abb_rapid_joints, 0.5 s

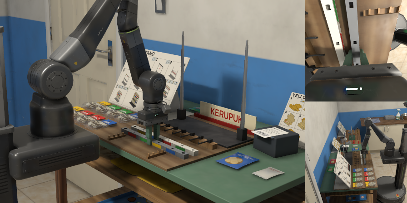R joints 4 50 112 0 18 85, 420 -88 25, 0 0 -100, -100 -1 0, 21. Torso joints 532. Base. Camera -607 -1383 617, 60 76 -26, 78 -62 1
MoveAbsJ [3.6,50.2,111.7,0.2,17.9,85.3], vmax, fine, tool0;
g_MoveTo 21.3;
Set_torso [532.2];
Set_base [0.0,0.0,0.0];

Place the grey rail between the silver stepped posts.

MoveAbsJ [3.6,43.7,110.3,0.2,25.8,85.5], vmax, fine, tool0;
g_MoveTo 0.3;
Set_base [0.0,0.1,0.0];
